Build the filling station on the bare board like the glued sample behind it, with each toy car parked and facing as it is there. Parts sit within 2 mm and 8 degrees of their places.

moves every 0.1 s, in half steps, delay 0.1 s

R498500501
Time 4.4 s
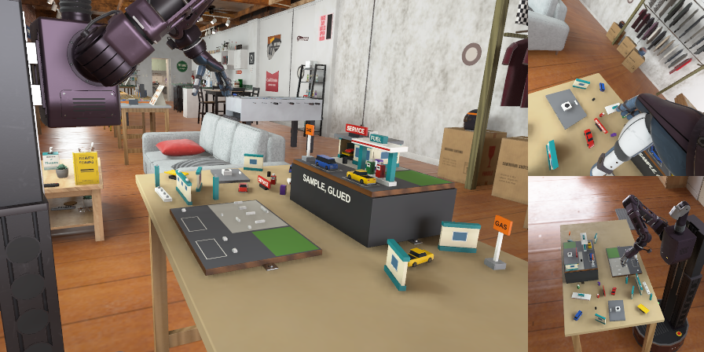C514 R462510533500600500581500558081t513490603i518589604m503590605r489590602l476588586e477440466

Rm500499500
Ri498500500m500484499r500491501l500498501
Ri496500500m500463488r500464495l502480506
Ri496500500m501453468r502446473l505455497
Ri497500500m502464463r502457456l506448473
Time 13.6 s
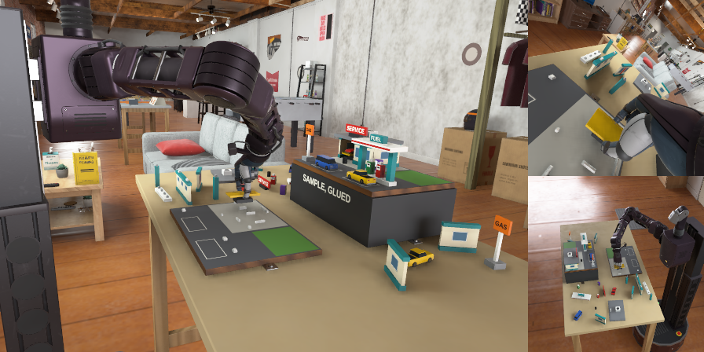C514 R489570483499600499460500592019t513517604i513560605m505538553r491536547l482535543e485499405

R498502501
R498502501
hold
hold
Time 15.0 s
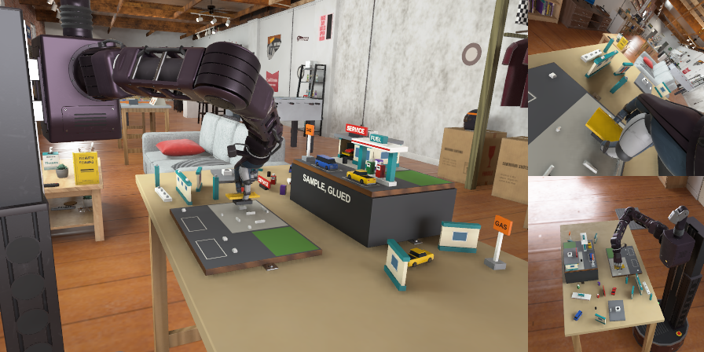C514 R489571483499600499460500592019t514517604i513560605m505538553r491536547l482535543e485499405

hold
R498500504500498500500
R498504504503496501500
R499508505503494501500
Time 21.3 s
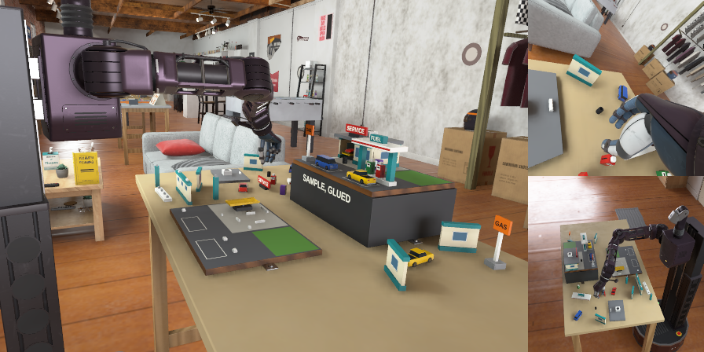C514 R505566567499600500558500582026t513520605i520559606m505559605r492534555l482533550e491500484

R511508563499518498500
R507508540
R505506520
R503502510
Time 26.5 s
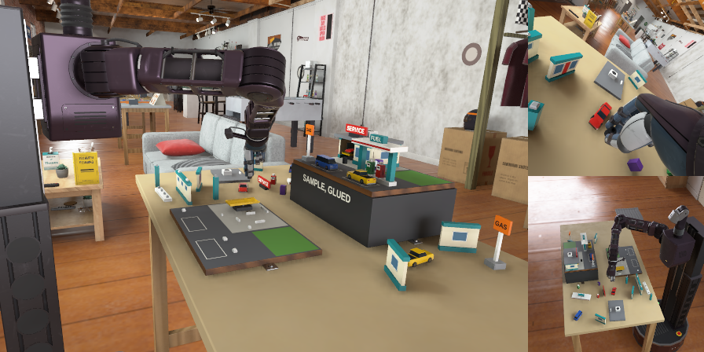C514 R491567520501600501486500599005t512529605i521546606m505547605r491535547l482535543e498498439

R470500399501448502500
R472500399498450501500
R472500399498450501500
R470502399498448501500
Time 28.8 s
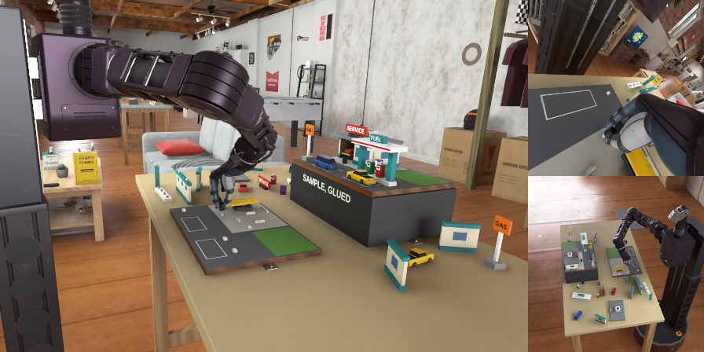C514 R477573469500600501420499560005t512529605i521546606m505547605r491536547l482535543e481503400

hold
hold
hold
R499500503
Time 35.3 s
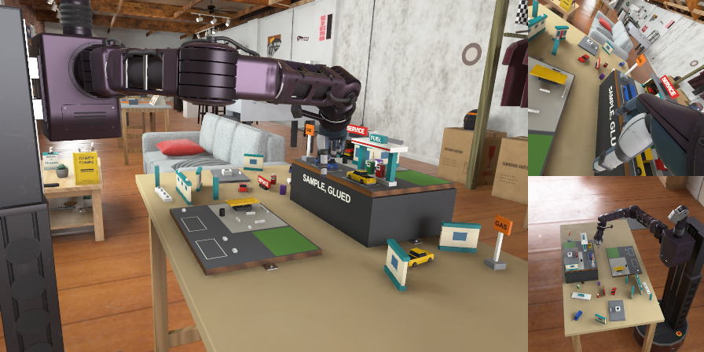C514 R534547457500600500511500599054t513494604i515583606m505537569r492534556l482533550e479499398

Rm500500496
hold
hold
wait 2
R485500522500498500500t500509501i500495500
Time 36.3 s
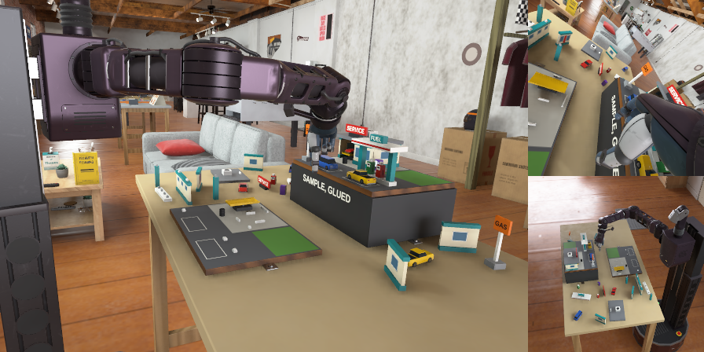C514 R529547466500600500504500600038t513505605i513573606m505537562r492534556l482533550e480499399

R447500588500452500500t500506500i500495500
R447500585500448500500t500505500i500495500
R447500585501448502500t500501500e539498561
R447498585501446502500t500505500i500494500m500500499r500500499l500500499e537498569
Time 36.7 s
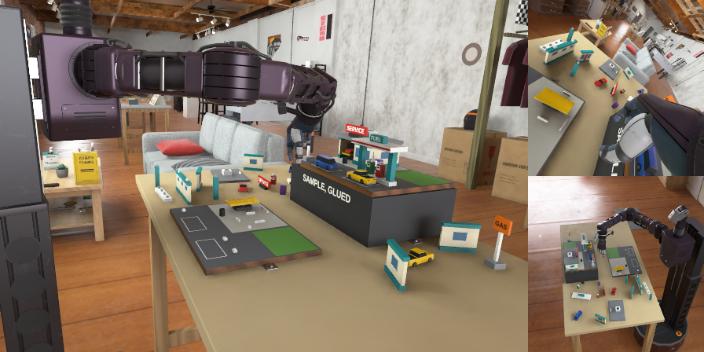C514 R519547482500600500473500596028t513512605i513567605m505537562r492534556l482533550e487499408

R448498583500446500500t500501500i500498500m501500500r500500499l501500500e537496573
R448498583500446500500t500507499i500493499m500500499l500500499
R448498583500448500500t500499500i500502500m500500501r500500501l500500501
R447500585500446500500
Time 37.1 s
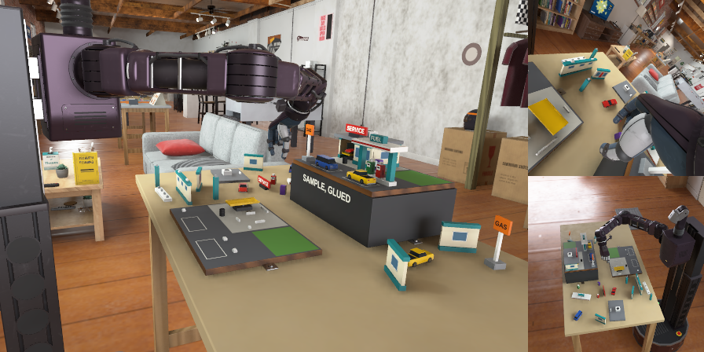C514 R510546498500600500441500581021t513516604i513562605m505537562r492534555l482533549e494499422

R447500585502446499500e523496597
R446502584500448500500t500499500
R448506583500448500500
R447516581500446500500
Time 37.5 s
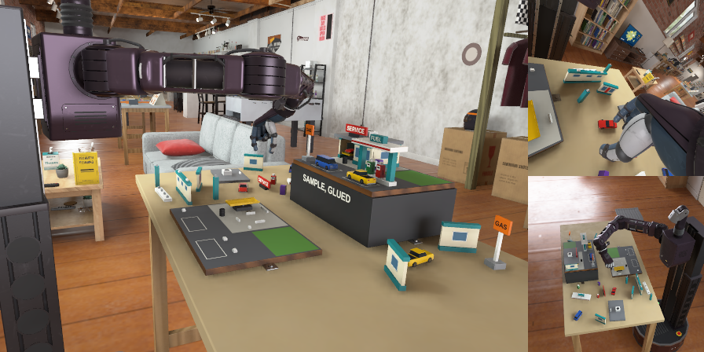C514 R500547515500600500416500555025t513513604i513566605m505536563r492534556l482533550e498499441

R451524579500446500500
R454538572500448500500
R457550566502448499500
R467562551502454499500
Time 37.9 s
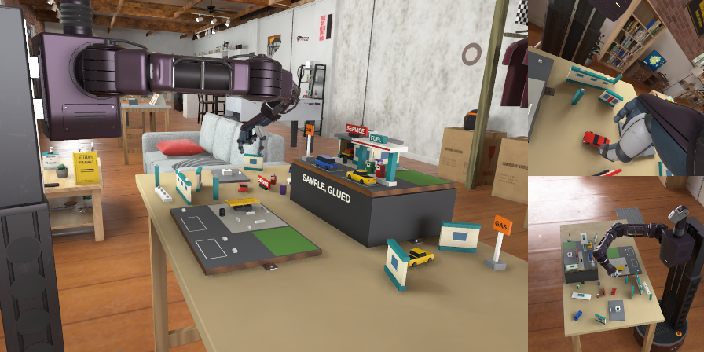C514 R491553530499600499402499522025t513513604i513566605m505536563r492534556l482533550e498500463

R477566536502462499500
R487560521500476500500e476500562
R492546509500486500500
R496530505
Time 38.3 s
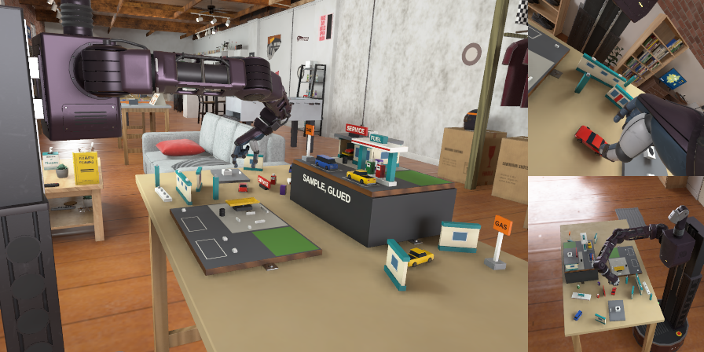C514 R487565536499600500400499499025t513513604i513566605m505537563r492534556l482533550e493500480

R497516502
R498506501
R497502499
hold
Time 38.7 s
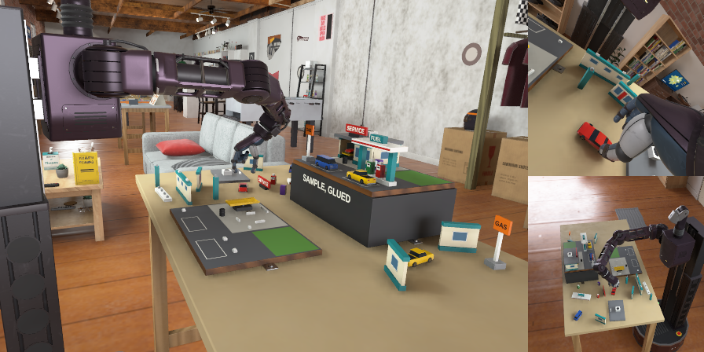C514 R487568537499600500400499498025t513513604i513566605m505536563r492534556l482533550e492502482

hold
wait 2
R496524500
R496548500501502497500
R496558500
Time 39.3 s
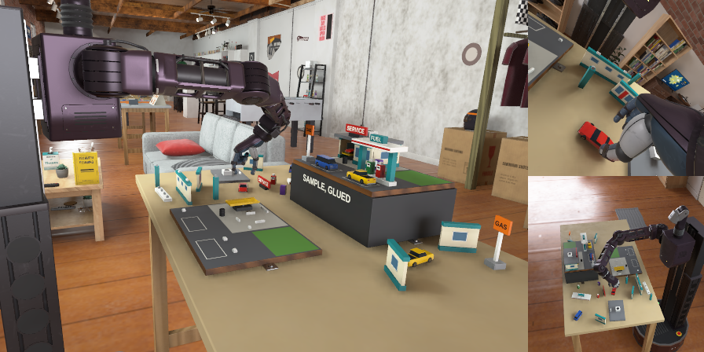C514 R487571536499600500400499498025t513513604i513566605m505537563r492534556l482533550e492502482

R497546499
R497532499
R496522500
R497512502
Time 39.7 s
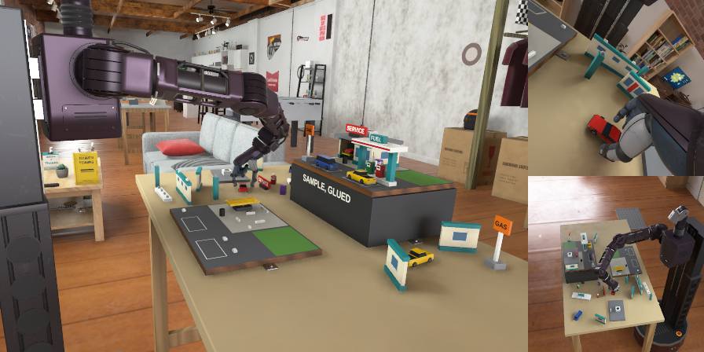C514 R487579536500600500400500499025t513513604i513566605m505537563r492534556l482533550e491509483

R498506501
hold
hold
hold
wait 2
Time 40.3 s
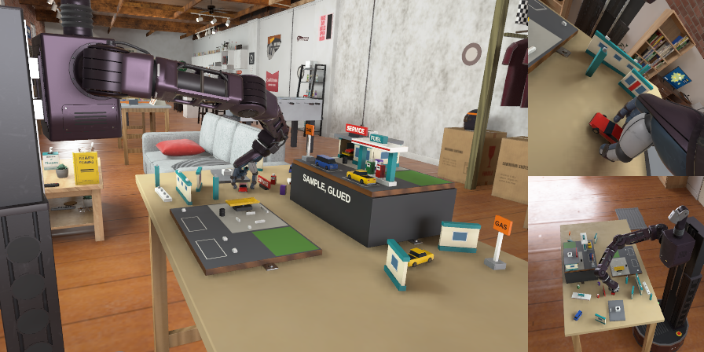C514 R487581536500600500400500499025t513513604i513566605m505537563r492534556l482533550e490510483

R496498500
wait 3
Rt500505500i500495500
hold
Rt500505500i500495500
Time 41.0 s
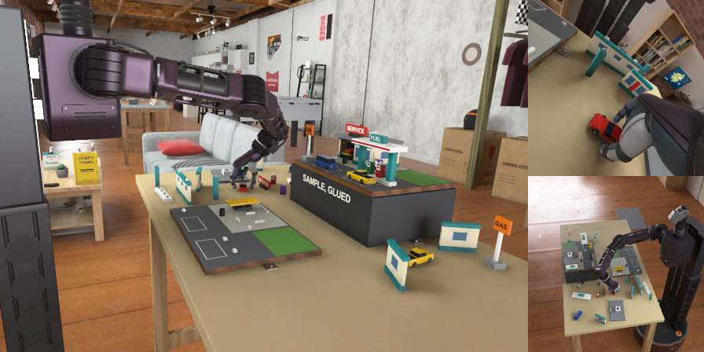C514 R487581536500600500400500499024t513514604i513565605m505537563r492534556l482533550e490510483

Rt500504500i500495500
Rt500504500i500495500
Rt500504500i500495500
Rt500501500i500499500
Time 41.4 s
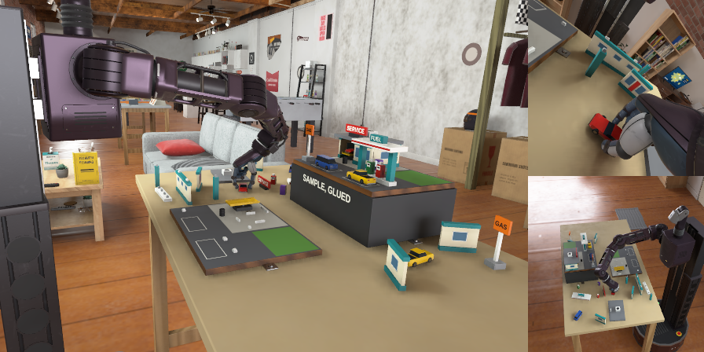C514 R487581536500600500400500499015t513519605i513559606m505536563r492534556l482533550e490510483

Rt500507498i500493498m500500498r500500499l500500499
Rt501514496i502486496m500500497r500500497l501500498
Rt501518495i502482495
R497496499i502483495m500500497l501500498
R497482499t501518495i502482494m500500497r500500498l501500498e504484502
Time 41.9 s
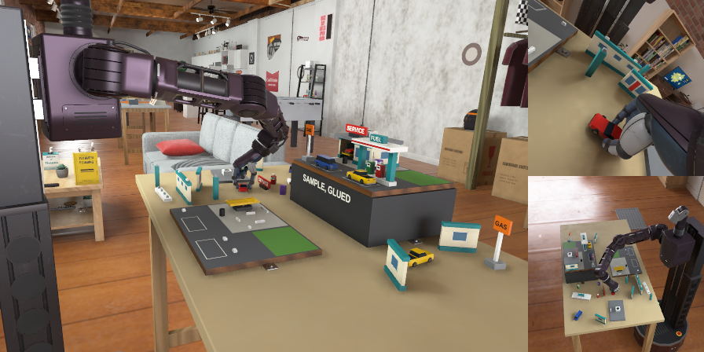C514 R487581536500600500400500499013t513521604i513557605m505537560r492534553l482533549e490510483

R498464497r500500498e508468493
R498450485500508500500m500500497r500500498l500500498
R500446468500518500500
R502452446500532500500t502518495i503483495m500500497r500500498l500500498
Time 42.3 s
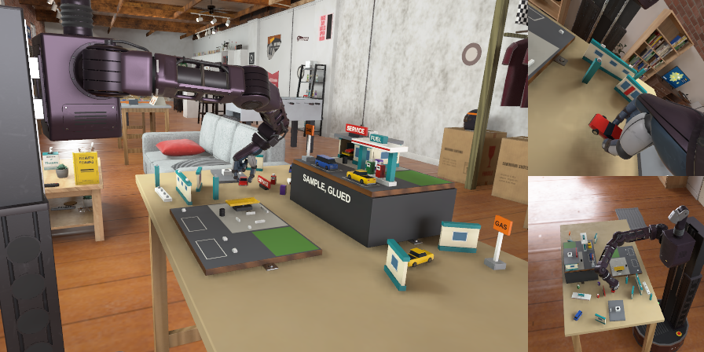C514 R487574535501600500400501501013t512521604i512556605m505537556r492534551l483533546e492505481

R503464432500544500500
R500476424498552501500
R500484419498554501500m500501498r500501498l500501499
R500490419501556502500
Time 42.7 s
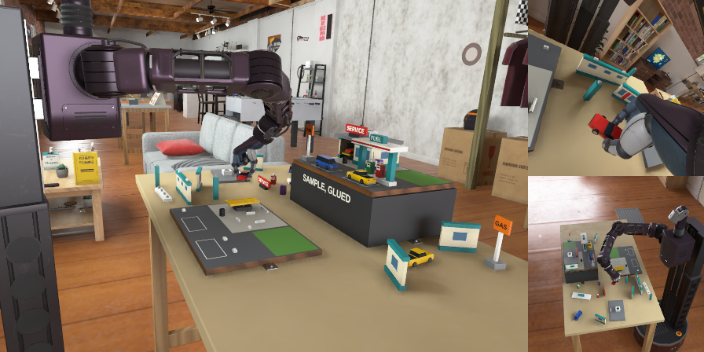C514 R488568522501600500405501530013t513521604i513557605m505537554r492534550l482533545e498498462

R502494418500556500500
R502496418500556500500
R502498418500554500500
R500500419501554502500r500501499l500501499e471506381
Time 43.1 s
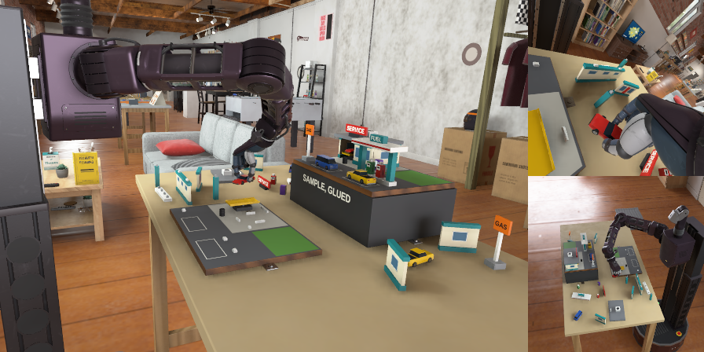C514 R488567506501600500423501563014t513521604i513557605m505538553r492534548l482534544e498494438

R498502420498554501500e462520381
R499502422498552501500e454524388
R501504428500546500500
R502508446500532500500
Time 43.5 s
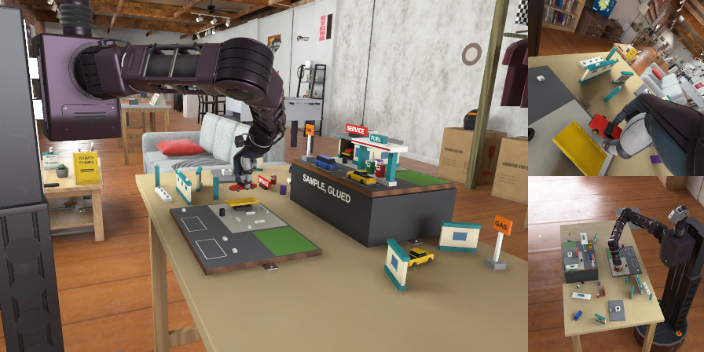C514 R489567490500600500449500586014t513521604i513557605m505538553r492535547l482535543e491496415

R499510466500516500500
R499510482498506501500
R499508489
R499504494499502498500
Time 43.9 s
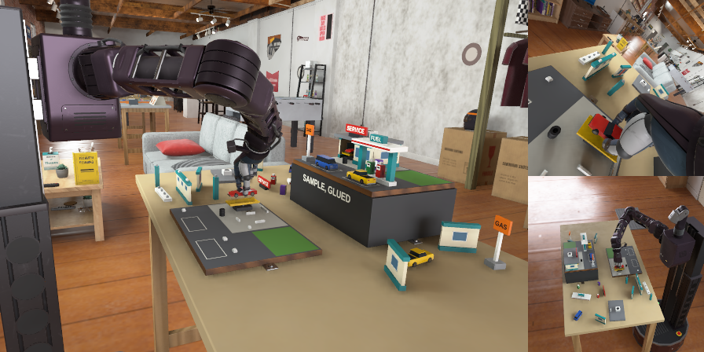C514 R489569484500600500459500591014t513521604i513557605m505538553r492535547l482535543e485498406

R498502497
R499500498
hold
R500500500
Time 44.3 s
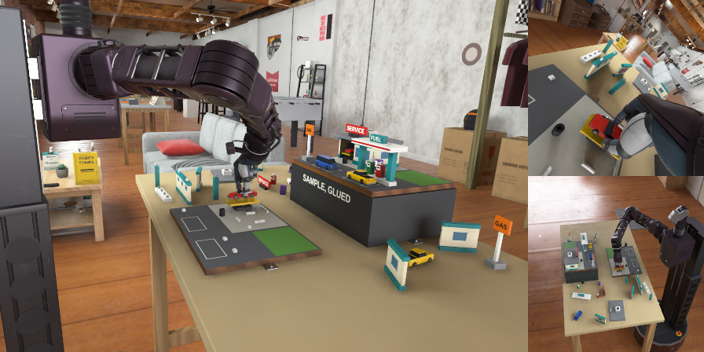C514 R489569483501600500460501592014t513521604i513557605m505538553r492535547l482535543e485499405

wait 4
R497502502
R498506504499502503500
R498510504
R499512503
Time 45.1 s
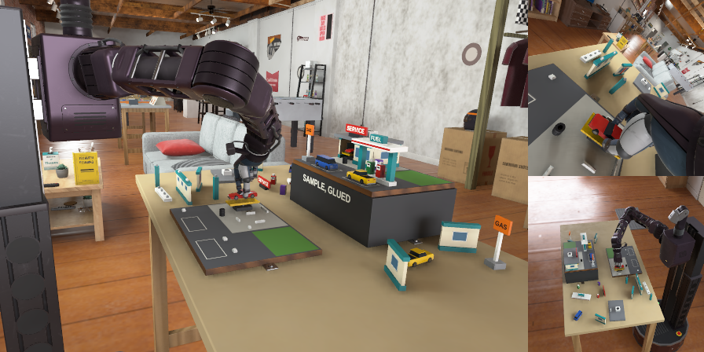C514 R489570483500600500460501592014t513521604i513557605m505538553r492535547l482535543e485499405

R497510502
R497508502
R498506501
hold
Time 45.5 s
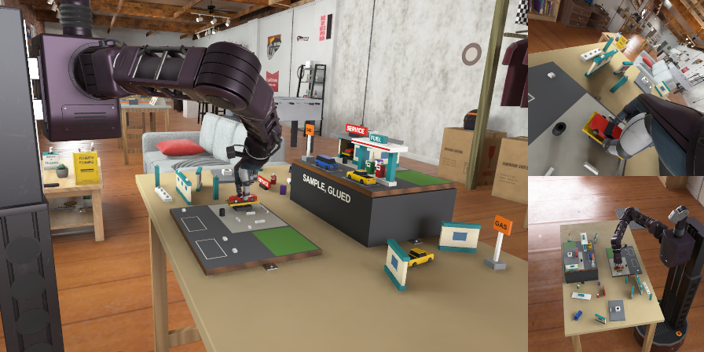C514 R489572483499600499461500592014t513521604i513557605m505538553r492535547l482535543e485499406

R498502501
R498502501
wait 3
R498498501
R498496501
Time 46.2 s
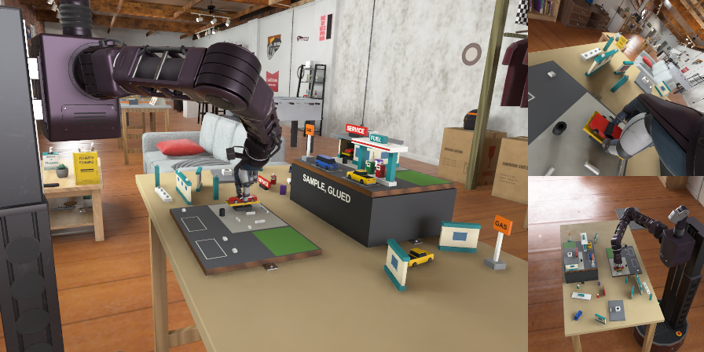C514 R489573483500600500461500592014t513521604i513557605m505538553r492535547l482535543e486500406

R499496503500502500500
R499498503500504500500
R498502504
hold
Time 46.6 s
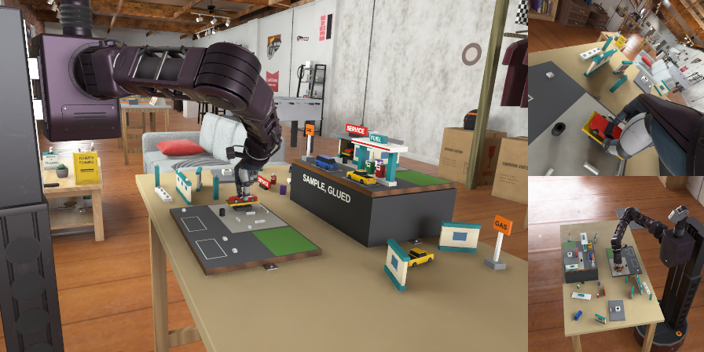C514 R489572483499600500462500593014t513521604i513557605m505538553r492535547l482535543e485500406

R498502501
R498502501
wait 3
Rt501511497i501489497
Rt500502500i500498500
Rt500498500i500502500
Rt500496500i500504500
Rt500495500i500506500m500500501r500500501l500500501
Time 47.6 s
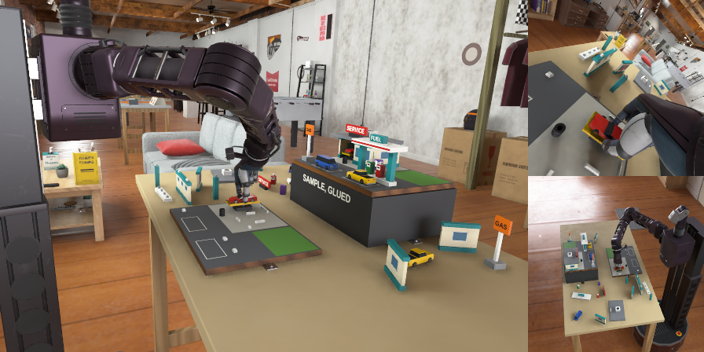C514 R489573483499600500463500593016t512519604i513558606m505538553r492535547l482535543e485500406

Rm500499505r500500503l501498502
Rm500498506r500499503l500499504
Rm500499506r500499506l500499503
R498492501m500500505
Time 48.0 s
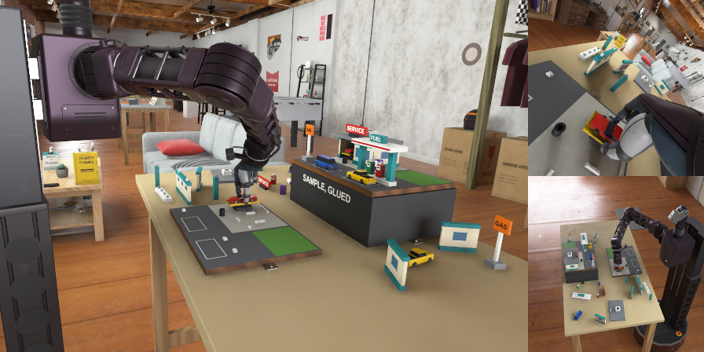C514 R489573483499600500463500593022t512515604i513563606m505536557r492535550l482533545e486500406

R498478501l500500501
R500464504l500500501
R506458515500502500500m500500501r500500501l500500501
R518462531501506497500l500500501
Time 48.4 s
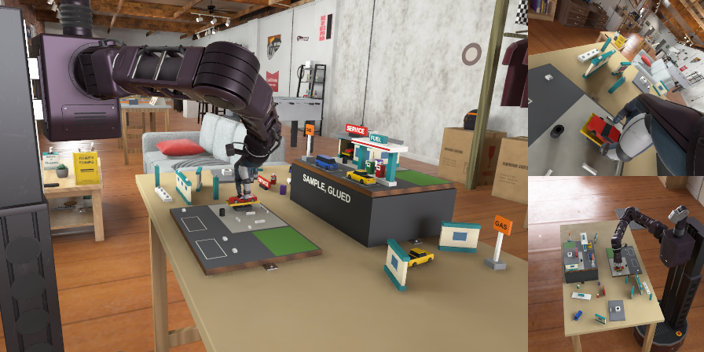C514 R489570483499600500463500593023t512515604i513564606m505536562r492534554l482533547e485499405

R530474552501516495500l501500502
R541484569503524489500
R545490578504532486500
R547494582504538484500
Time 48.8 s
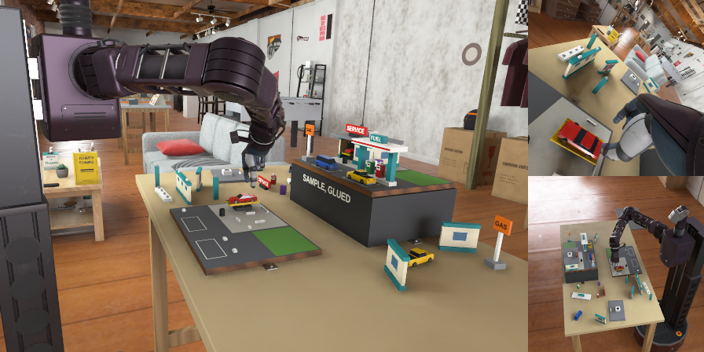C514 R494564492503600500471500596023t512515604i513564606m505536562r492534555l482533549e488497410

R548496583504540484500
R549498585502540483500
R549500585502540483500
R546502584502540483500
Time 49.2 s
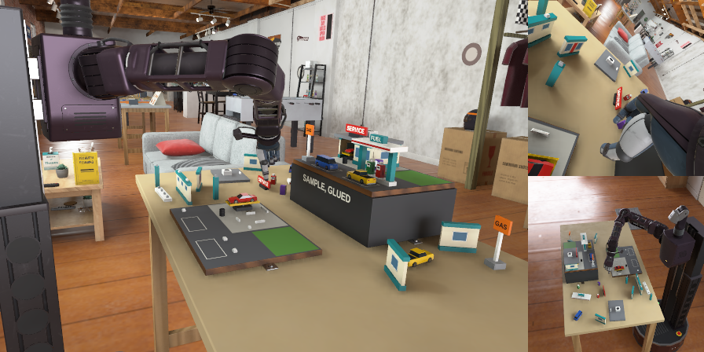C514 R504563507513599500496501600023t512515604i513564606m505536562r492534555l483533550e494494423

R545502578500538484500
R540504570498532485500
R532506556499522489500
R523510540499514494500
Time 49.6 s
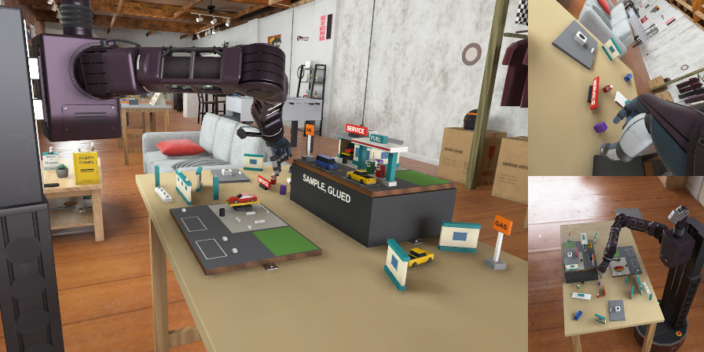C514 R514564522522597495520500598023t512515604i513564606m505536562r492534555l483533550e498497439

R513506523500508496500
R504504511
R500500504
hold
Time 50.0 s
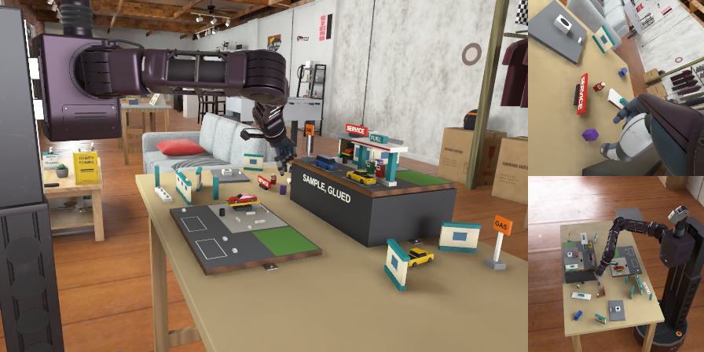C514 R517565528524597493527500596023t512515604i513564606m505536562r492534555l483533550e499498446

hold
R498524501500512500500
R500548500500522500500
R499558498499522498500
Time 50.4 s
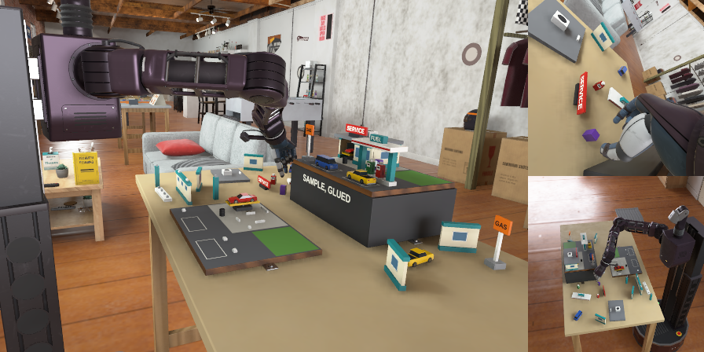C514 R517568528524597492531500595023t512515604i513564606m505536562r492534555l483533550e499499446

R499548498499514498500
R497532499
R497520502
R498510501
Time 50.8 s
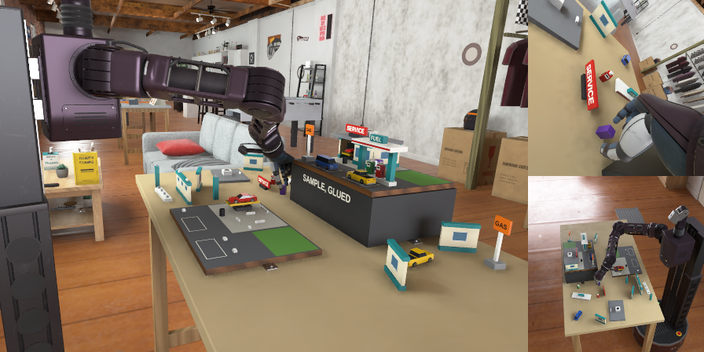C514 R518577527524597490539500592023t512515604i513564606m505536562r492534555l483533550e499506449

R498506501
R497502499
hold
hold
hold
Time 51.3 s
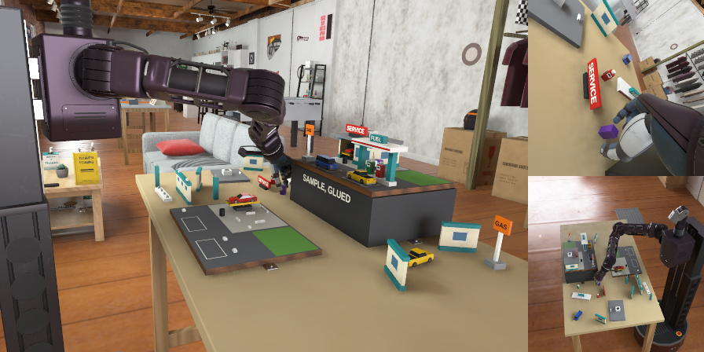C514 R517578527524597490539500592023t512515604i513564606m505536562r492534555l483533550e498508449

Rt500505500i500494500
hold
Rt500505500i500494500
Rt500505500i500494500
Ri500494500
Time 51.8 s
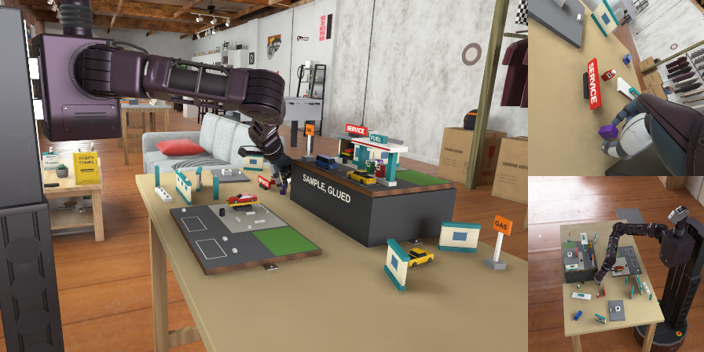C514 R517578527524597490539500592016t512519605i513558606m505536562r492534555l483533550e498508449

Rt500504500i500494500
Rt500504500i500493500
Rt500505500i501493500
Rt500505500i501493500
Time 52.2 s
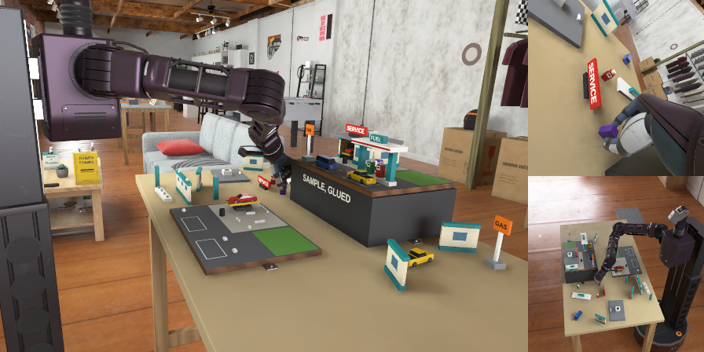C514 R518578527524597490539500592008t512523605i513551606m505536562r492534555l483533550e498508449

Rt500503500i501494499
Rt501505499i501494498
Rt501510497i502490496m500500498r500500498l500500499
R498500501t501514495i502488494m500500497l500500498
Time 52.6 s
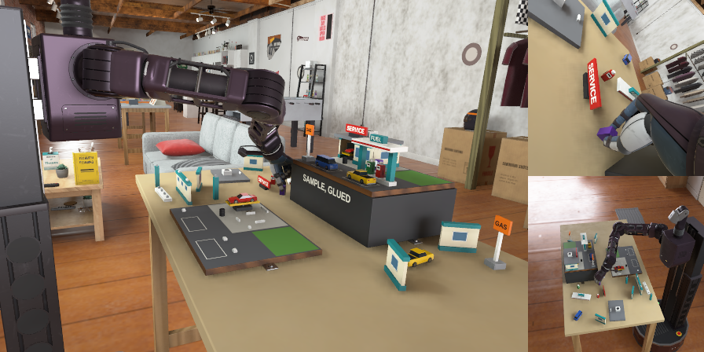C514 R517578527524597490539500592004t512525605i513547606m505536562r492534555l483533550e498508449

Ri502488495r500500497
R498490501t502514496i502486495m500500497l500500498
R497474499t502513496r499500498l500500498e501482495
R495454499500496500500m500500497r499500498e503464489
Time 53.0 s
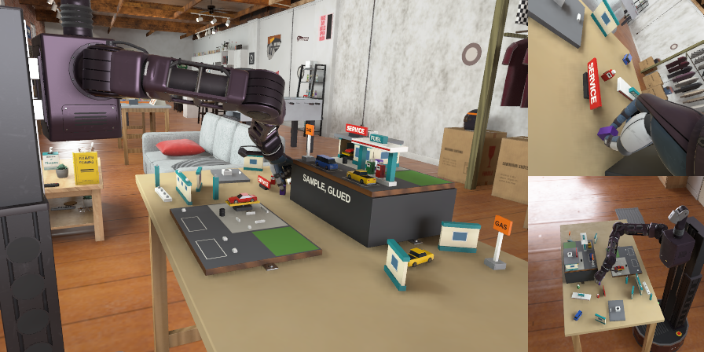C514 R518578528524597490539500592002t512527604i513547606m505536559r492534552l482533547e498507449

R492440498500490500500r500500498l500500498
R482430497500478500500
R471424494500464500500m500500497r500500498l500501498
R455430489500454500500
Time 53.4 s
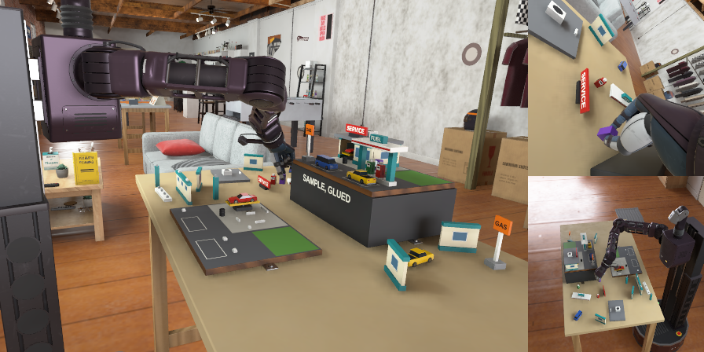C514 R516567527525597491533500595003t512526604i513547606m505536556r492534550l482533545e499500446

R439440482500450500500
R425456478500450500500m500501499r500501498l500501499
R415472477500448500500e493470463
R411488477498448501500
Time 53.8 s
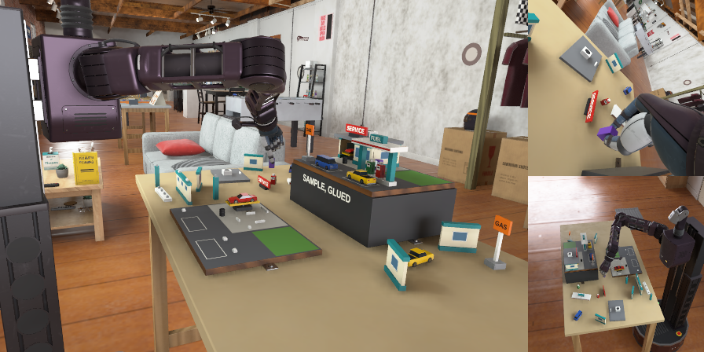C514 R506556524526596500502500600003t512526604i513547606m505537554r492534548l482534544e498492438

R411496477498448501500
R414502478498448501500
R418504478500452500500m500500499r500501499
R427508482500460500500
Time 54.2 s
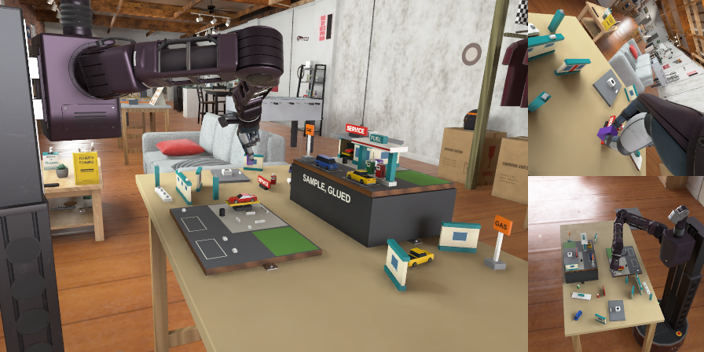C514 R490554520525596508468500595003t512526604i513547606m505537553r492535547l482535543e497489434

R438512485499474503500
R457512490498486501500
hold
R493502499500498500500
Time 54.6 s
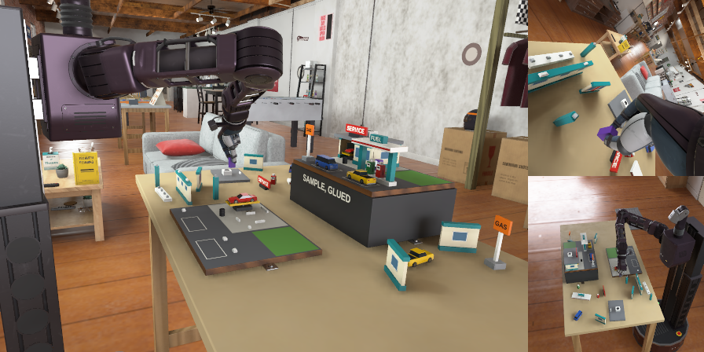C514 R478556517523597513450500586003t512526604i513547606m506537552r492536547l482535543e497490433

hold
hold
hold
hold
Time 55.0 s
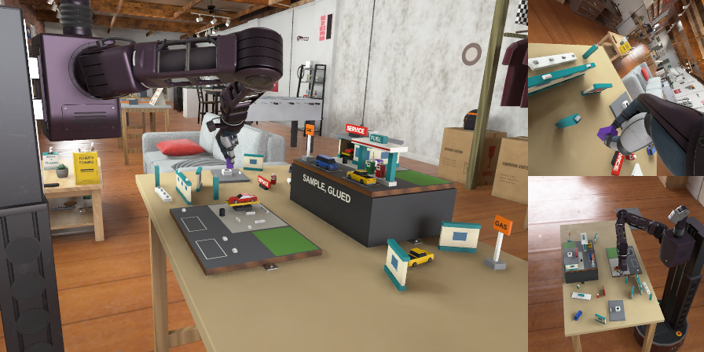C514 R477556517522597513449500586003t512526604i513547606m506537552r492536547l482535543e497490433

B500498500
B500493500
B500486501
Rt503513496 B501478502
B501471502
